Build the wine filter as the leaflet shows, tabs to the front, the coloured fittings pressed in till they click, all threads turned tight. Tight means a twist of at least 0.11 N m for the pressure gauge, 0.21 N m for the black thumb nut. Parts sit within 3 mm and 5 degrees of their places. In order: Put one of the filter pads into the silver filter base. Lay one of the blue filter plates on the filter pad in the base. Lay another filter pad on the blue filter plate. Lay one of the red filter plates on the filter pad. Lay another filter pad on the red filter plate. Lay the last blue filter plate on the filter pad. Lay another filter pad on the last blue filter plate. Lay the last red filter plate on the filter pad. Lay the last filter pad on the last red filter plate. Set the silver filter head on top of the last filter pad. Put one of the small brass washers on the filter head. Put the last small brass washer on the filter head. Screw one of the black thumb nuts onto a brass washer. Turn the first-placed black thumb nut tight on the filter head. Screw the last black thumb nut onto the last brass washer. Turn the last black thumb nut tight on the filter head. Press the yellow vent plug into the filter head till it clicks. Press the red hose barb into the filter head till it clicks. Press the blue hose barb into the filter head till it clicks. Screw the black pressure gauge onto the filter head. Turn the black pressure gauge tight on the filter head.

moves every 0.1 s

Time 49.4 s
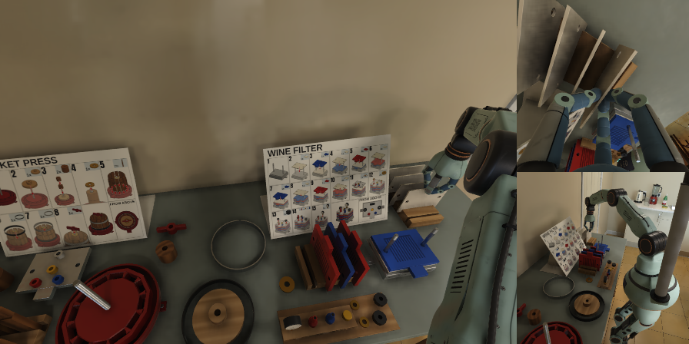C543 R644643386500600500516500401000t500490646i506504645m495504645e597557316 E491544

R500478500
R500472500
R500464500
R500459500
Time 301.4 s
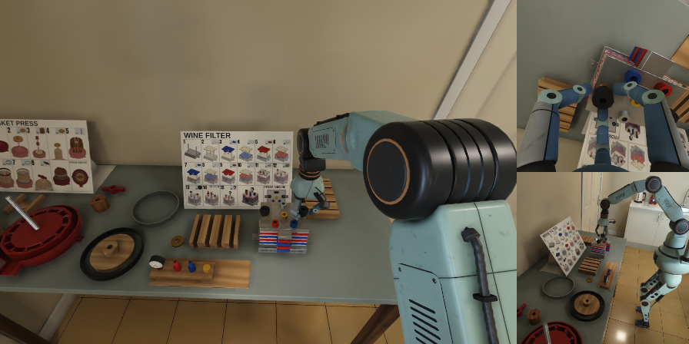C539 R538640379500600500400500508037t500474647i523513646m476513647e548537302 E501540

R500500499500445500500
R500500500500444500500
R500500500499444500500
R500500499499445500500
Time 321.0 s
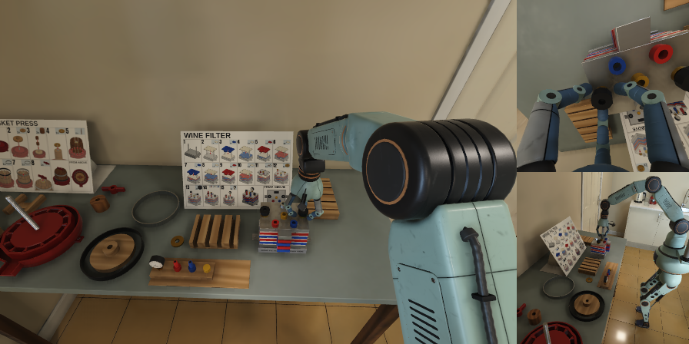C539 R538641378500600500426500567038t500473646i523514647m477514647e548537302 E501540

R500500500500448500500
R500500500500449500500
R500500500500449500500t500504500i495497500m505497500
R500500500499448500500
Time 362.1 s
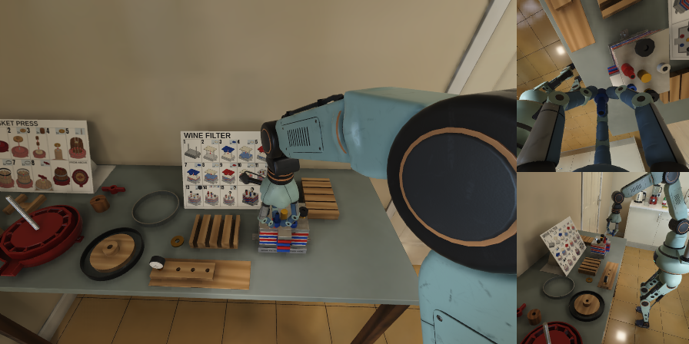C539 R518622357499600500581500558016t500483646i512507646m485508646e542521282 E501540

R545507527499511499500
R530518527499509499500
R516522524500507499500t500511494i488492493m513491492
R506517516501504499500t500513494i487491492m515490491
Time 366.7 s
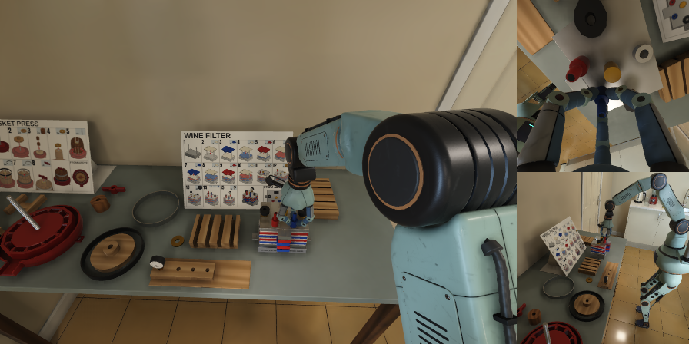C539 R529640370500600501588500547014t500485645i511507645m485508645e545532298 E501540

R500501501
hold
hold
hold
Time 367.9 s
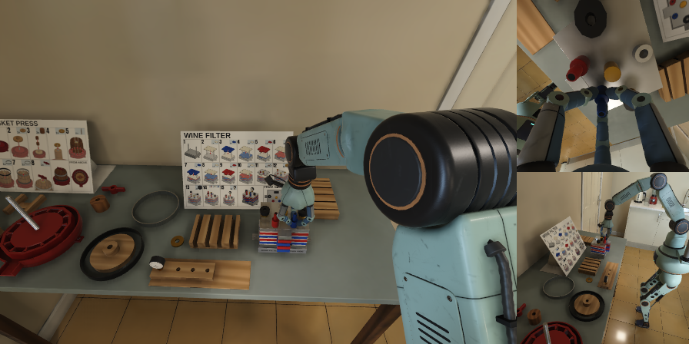C539 R530640369500600500588500547015t500484646i512507646m485508646e545532296 E501540

Rt500516492i480488486m521489487
R500500500t500506497i493496496m508496496
Rt500499500i501500500m499500500
Rt500497500i502501500m498501500
Rt500496500i503502500m497502500
hold
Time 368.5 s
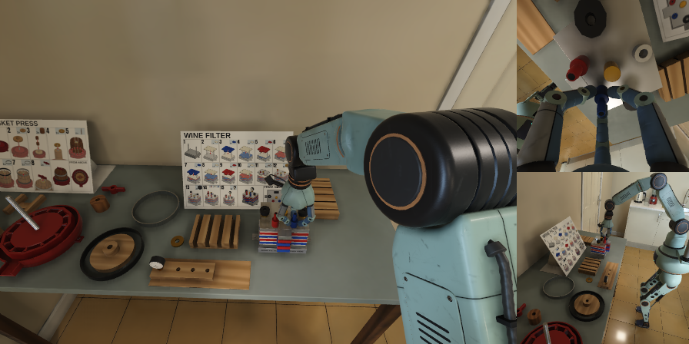C539 R530640369500600500588500547022t500480646i514509646m482510646e545532296 E501540

Rt500499500m498501500
Rt500499500i505502500m499501500
Rt500498500
Ri504502500m499501500
Rt500498501
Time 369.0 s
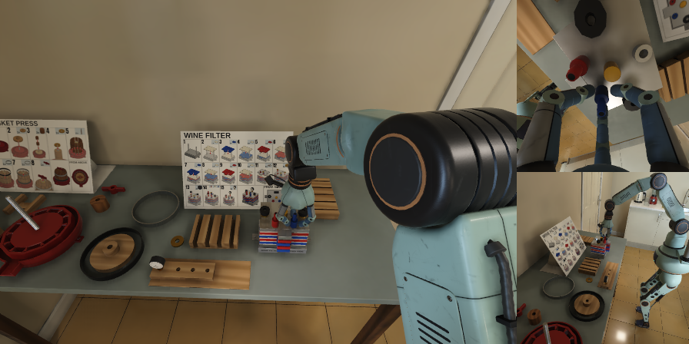C539 R530640369500600500588500547028t500478646i519511646m480511646e545532296 E501540

hold
hold
R500496500
R500491500
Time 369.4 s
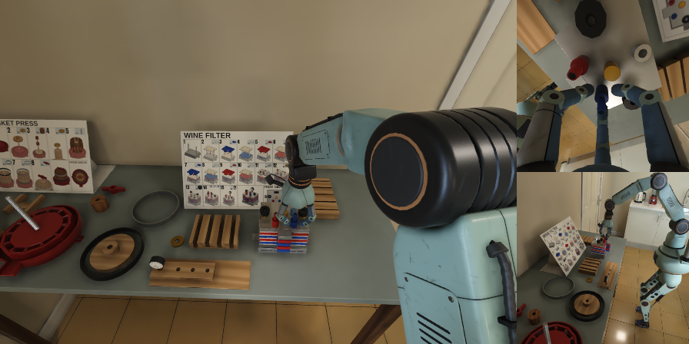C539 R530639369500600500588500547031t500476647i520511646m480511646e545531296 E501540

R500484500
R500479500t500498500i503501500m498502500
R499478499500499500500
R496481499500497499500t500498500i502501500
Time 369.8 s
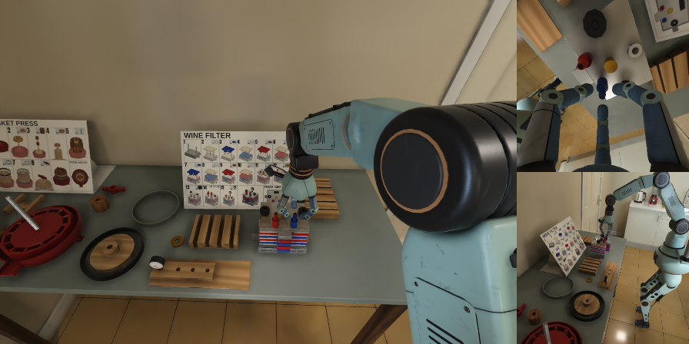C539 R529630369500600501588500548034t500475647i522512646m478513646e545529293 E501540

R491484498499492499500
R486488497499486499500
R478488496499480499500
R471487494498476499500
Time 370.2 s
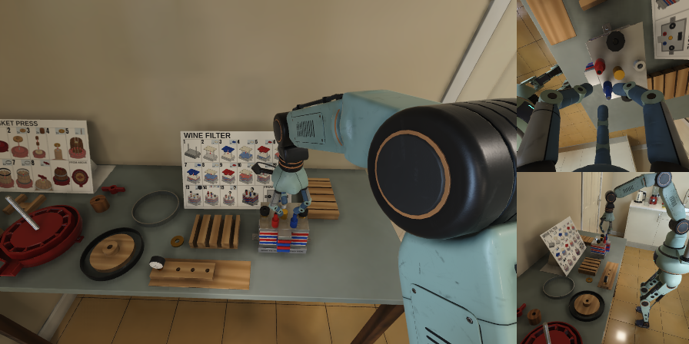C539 R521624368502600499574499567035t500474647i522513646m478513646e543527291 E501540

R467490493498473499500
R464493493498470499500
R462497492498470500500
R461501492498470500500
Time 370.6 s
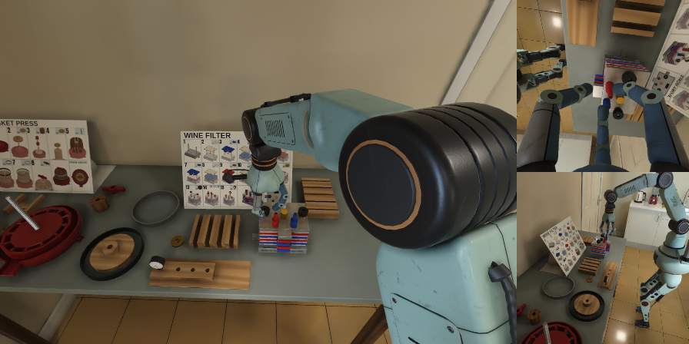C539 R505621364504600498537501593035t500474647i522513646m478513646e536528290 E501540

R460505492498470500500
R459507493498470500500
R459510492498470501500
R458512492498470501500
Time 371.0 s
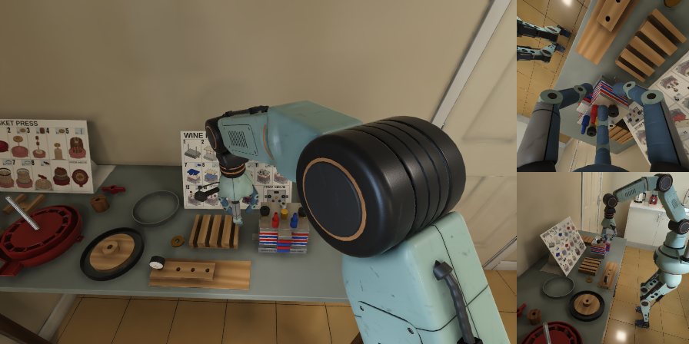C539 R488625361505600497492503600035t500474647i522513646m478513646e528532292 E501540

R458515492498470501500
R458517492498470502500
R458517492499471502500
R458517491499470502500
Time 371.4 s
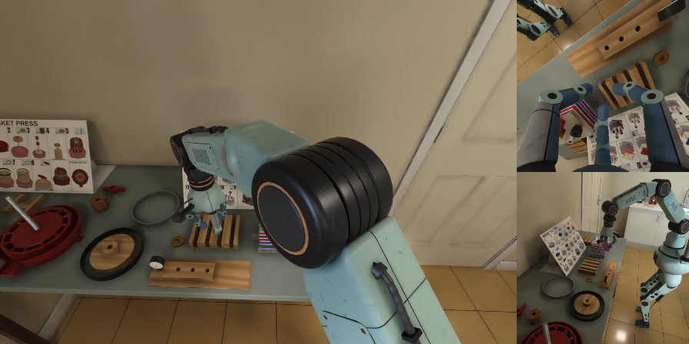C539 R469632357505600497449505586036t500474647i522513646m478513646e517539293 E501540

R457518491499470502500
R458518491499470502500
R458518490499470502500
R459517490500470502500
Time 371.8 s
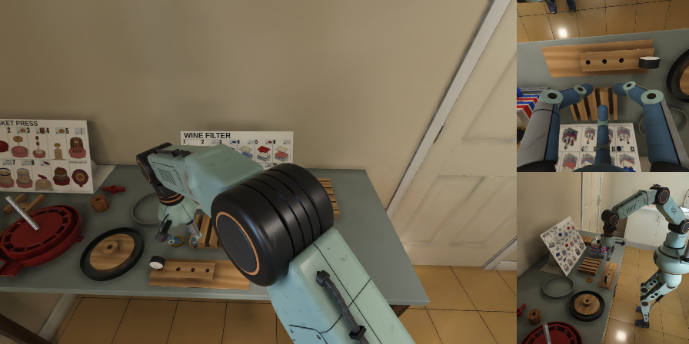C539 R450640353504600497416505554036t500474647i522513646m478513646e507549294 E501540

R459517491500470502500
R461516491500472502500
R467515492501475503500
R473512493501479503500
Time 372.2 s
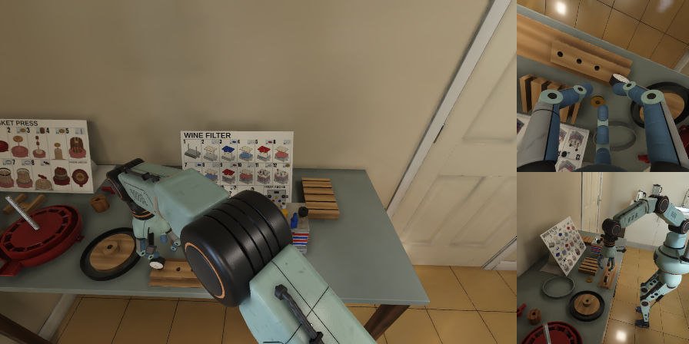C539 R435647349502600499401502517036t500474647i522513646m478513646e497559294 E501540

R480509495500485502500
R487506496500490501500
R494503498
hold
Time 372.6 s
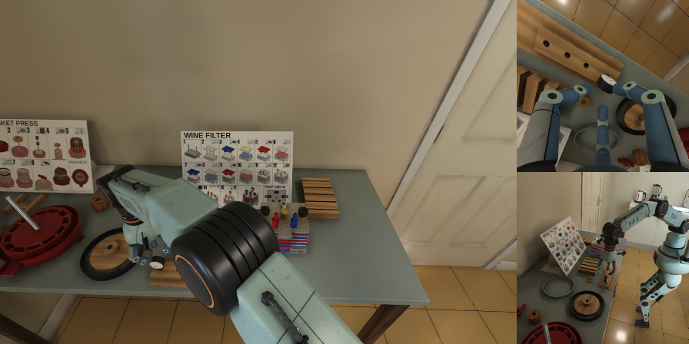C539 R430649347501600500400501504036t500474647i522513646m478513646e493563293 E501540

hold
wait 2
R500503500
R501507500
R501512500501500501500
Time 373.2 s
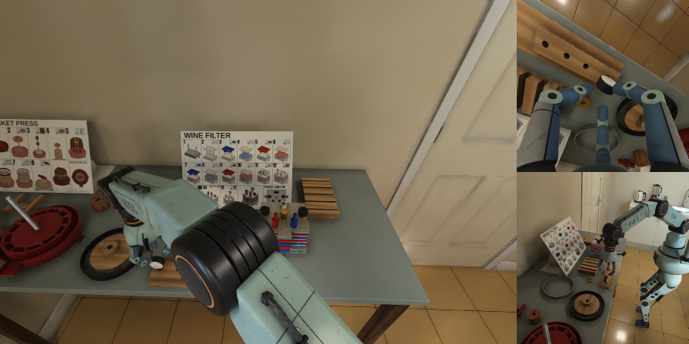C539 R430650347501600500400501504036t500474647i522513646m478513646e493564293 E501540

R501515500
R501514500
R500513500
R500513500
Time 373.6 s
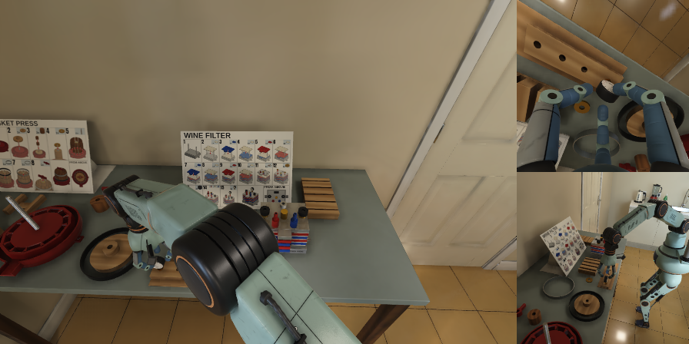C539 R430656347500600500400500504036t500474647i522513646m478513646e493565294 E501540

R500514500
R500512500
R500508500
R500504500
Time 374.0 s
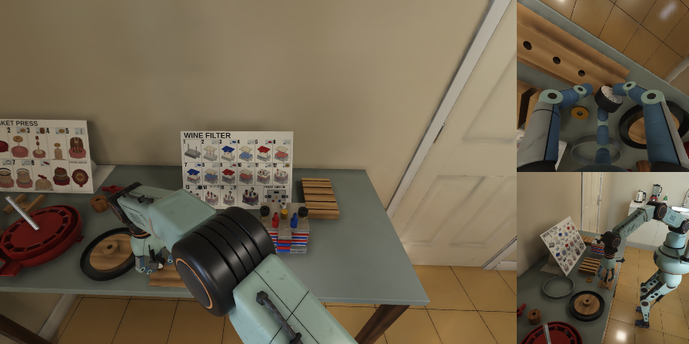C539 R430661347500600500400500504036t500474647i522513646m478513646e492567294 E501540

R500501500
hold
Rt500505500i496498500m503498500
hold
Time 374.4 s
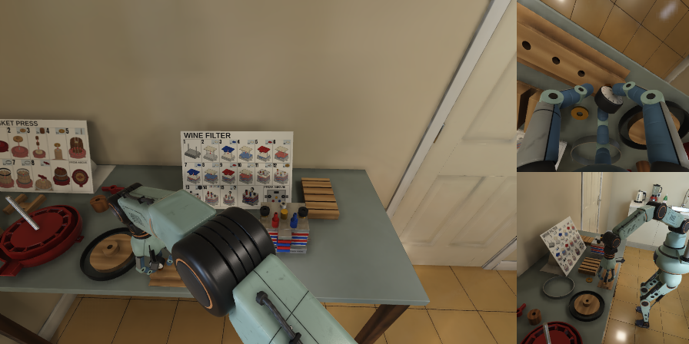C539 R430662347500600501400500504032t500477647i521512646m479512646e492567294 E501540

Rt500505500i496498500m503498500
Rt500505500i496498500m504498500
Rt500505500i496498500
Rt500505500i496498500m504498500
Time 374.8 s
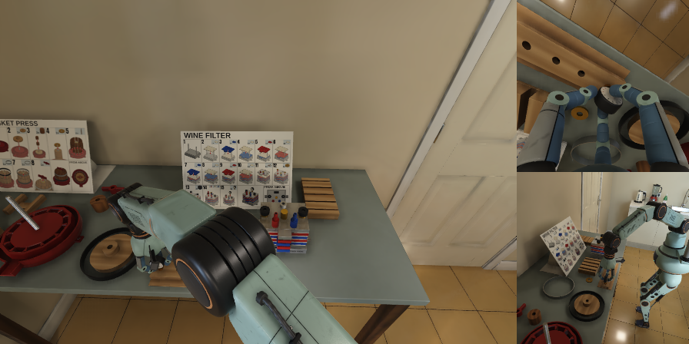C539 R430662347500600501400500504022t500483647i517510647m483510646e492567294 E501540

Rt500505500i496498500m504498500
Rt500501500i498499500m504498500
Rt500504498i496497498m503498498
Rt500510495i487493493m511493494
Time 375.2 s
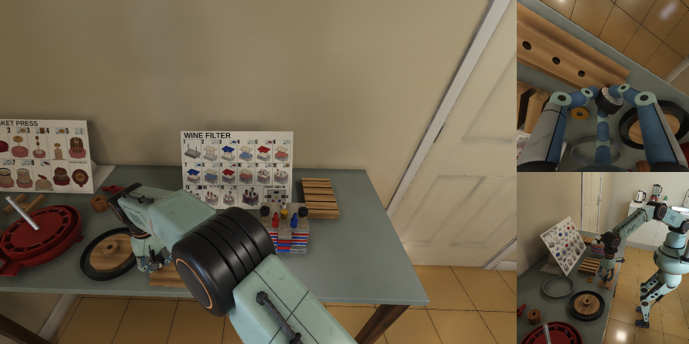C539 R430662347500600501400500504018t500485647i516509647m485509646e492567294 E501540

Rt500516492i480489488m517490489
Rt500512494i484491491m514492492
hold
Rt500510495
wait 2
R500497500
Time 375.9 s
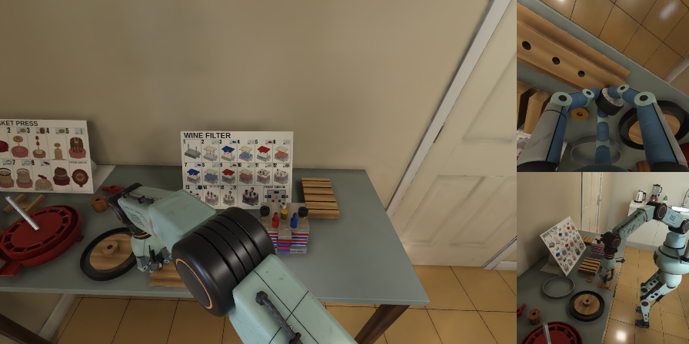C539 R430662347500600500400500504015t500487646i514508646m485508646e492567294 E501540

R500493500
R500488500
R500484500
R502482501t500511494i484491491m515492492
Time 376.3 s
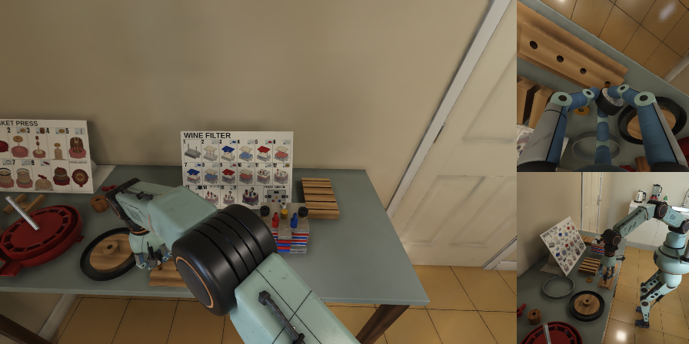C539 R430657347500600501400500504015t500487646i514508646m485508646e493565294 E501540

R506483503t500513493i482490489m517491490
R513484507t500514492i480489487m519490488
R522483511499500500500t500515492i479488487m520489488
R532479517
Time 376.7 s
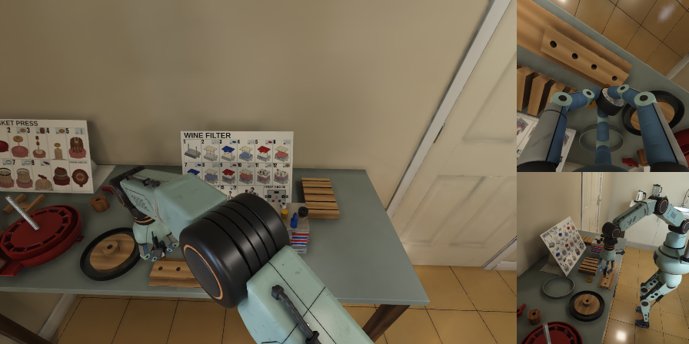C539 R436649350500600500400499504014t500487646i514508646m486509645e497559294 E501540

R541476521499500499500
R547472523
R550471523
R551469523
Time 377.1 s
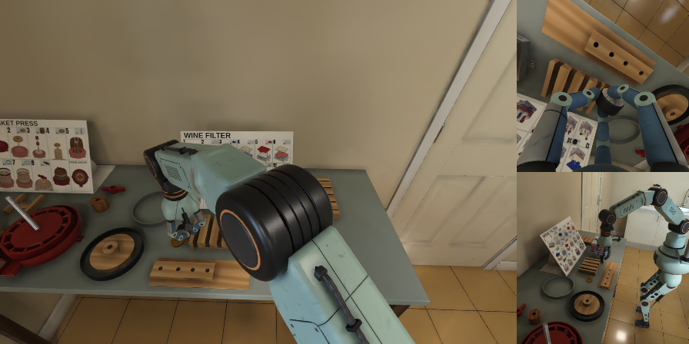C539 R455638360500600499400500504014t500487646i514508646m486508645e509549297 E501540

R552469523
R551470523
R552471523
R552474522500500500500
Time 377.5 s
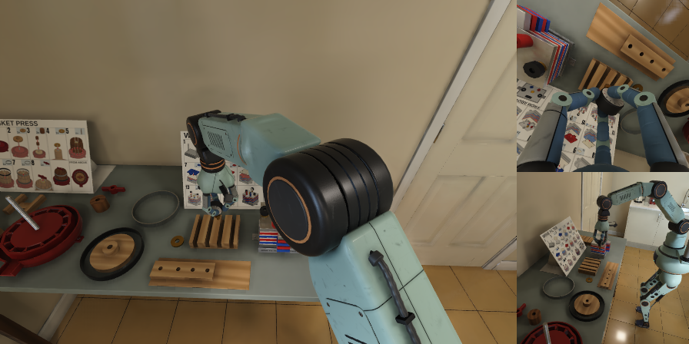C539 R478625370500600499400500504014t500487646i514508646m486508645e522541298 E501540

R554477522
R556482522
R557489522
R557499522
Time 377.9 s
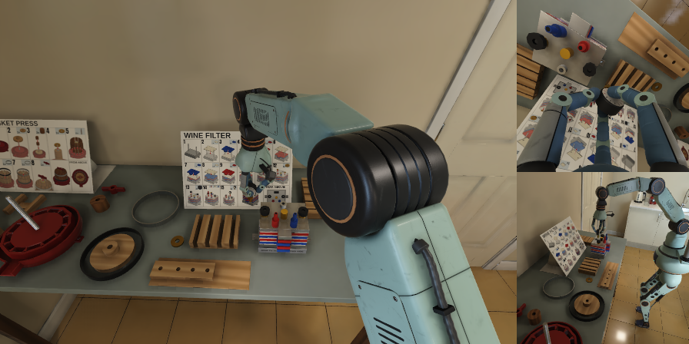C539 R503617380499600499400499504014t500487646i514508646m486508645e533538300 E501540

R553508520
R544514517
R533516513
R521514508
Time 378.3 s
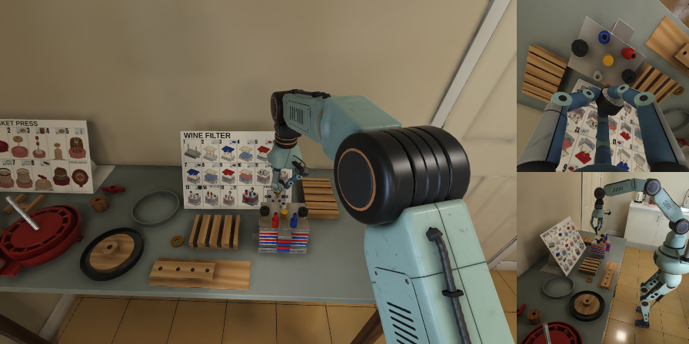C539 R522622388500600499400500504014t500487646i514508646m486508645e541541305 E501540

R512509505t500514493i478489486m520490488
R506504502
hold
hold
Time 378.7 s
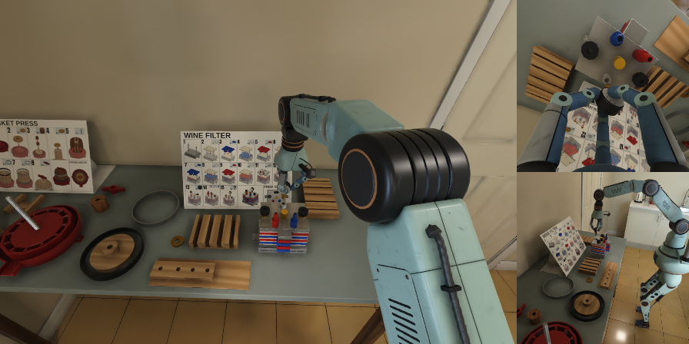C539 R526625389500600500400500504014t500487646i514508646m486509645e543542306 E501540

hold
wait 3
R500501500
R500503500500499501500
R501504500
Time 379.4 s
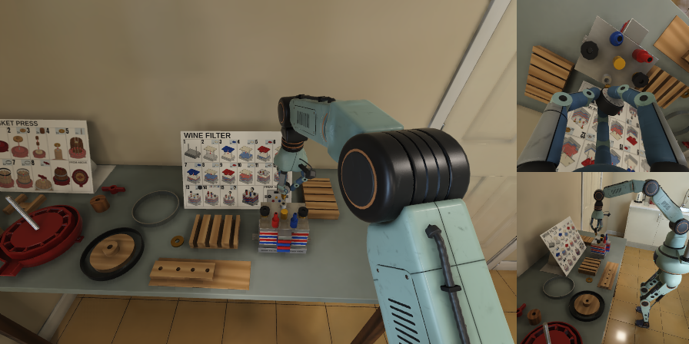C539 R526625389500600500400500504014t500487646i514508646m486509645e543542306 E501540

R501505500500499502500
R501505499
R501505499500499502500
R501505499
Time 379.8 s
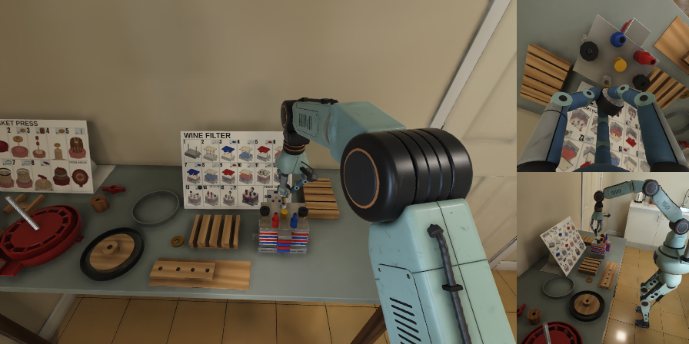C539 R526627389497600500400497502014t500487646i514508646m486509645e544542306 E501540

R501505500500499502500t500513493m521491488
R501505500
R501505500
R500505500
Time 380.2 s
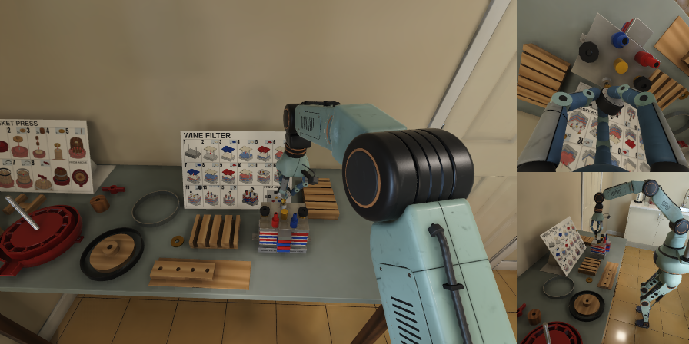C539 R526630389495600500400495502014t500487646i514508646m486509645e544543306 E501540

R500506500
R500506500
R500506500
R500505500
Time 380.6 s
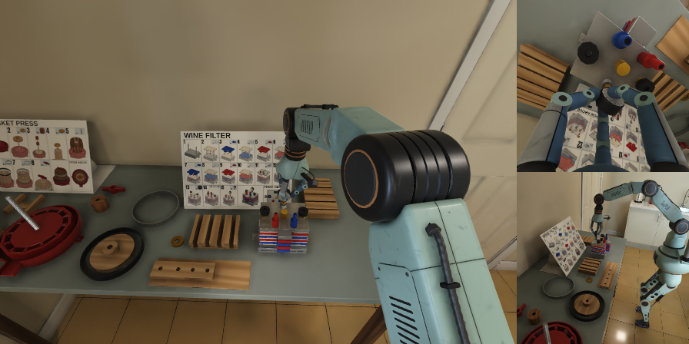C539 R526632389495600499400495502014t500487646i514508646m486509645e544543307 E501540

R500503500
R500500500
hold
hold
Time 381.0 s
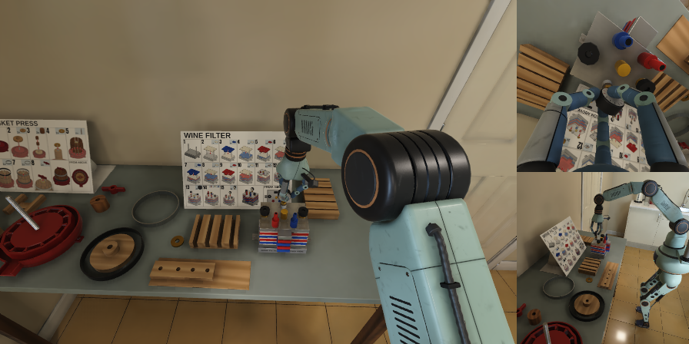C539 R526632389495600500400495502014t500487646i514508646m486509645e544543307 E501540

R499500500
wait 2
R499500497500523500500i477490486
R498500495500547500500
R497500494500555500500
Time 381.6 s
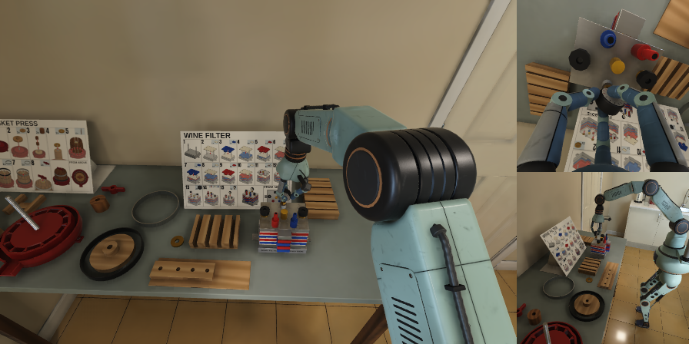C539 R526632388495600501406495535014t500487646i514508646m486509645e544541306 E501540

R495500495500556500500
R494500496500556500500
R493500497500555500500
R493500498500556500500
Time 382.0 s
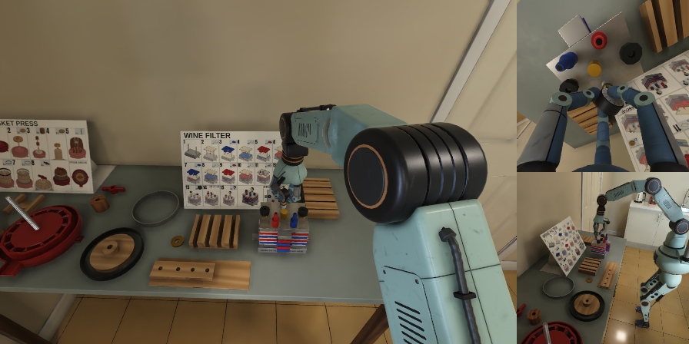C539 R524632386497600504463495593014t500487646i514508646m486509645e543539303 E501540

R492500500500556500500
R492500501500556499500
R493500503500556499500
R494500504501555500500
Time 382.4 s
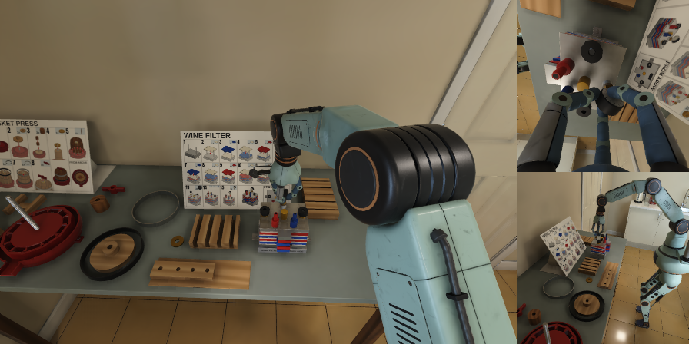C539 R522632386502600504545495589014t500487646i514508646m486509645e540540304 E501540

R494500505501556500500
R495500506500556500500
R497500507500556500500
R498500507501556500500
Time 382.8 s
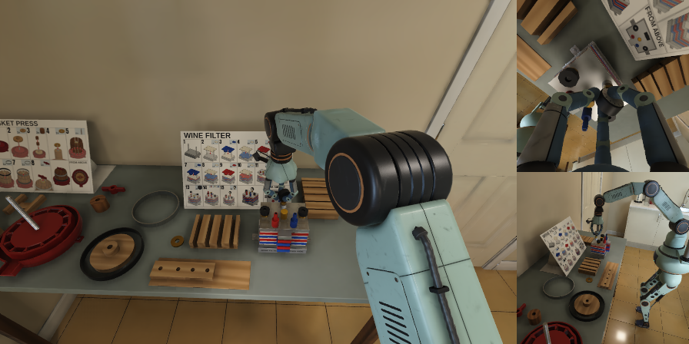C539 R520633388504600501596495526014t500487646i514508646m486509646e539544306 E501540

R500500507501555500500
R501500507500555500500
R502500507500556500500
R504500506500556499500
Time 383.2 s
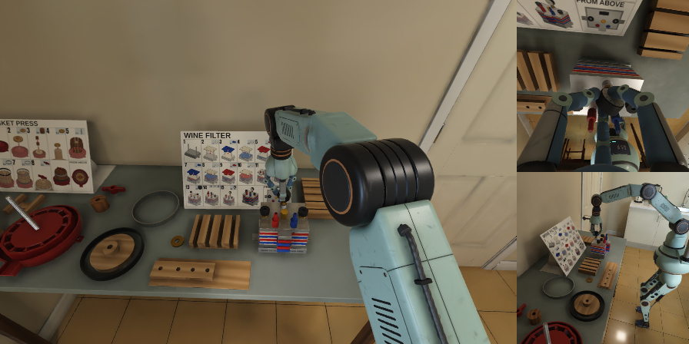C539 R520633390504600498584495446014t500488645i514508646m486509646e538548310 E501540

R504500505500552499500t500509495i482493490m516493491
R503500503500532500500t500503498i493498497m506497497
Rt500499500i501500500m499500500
Rt500497500i502501500m497501500
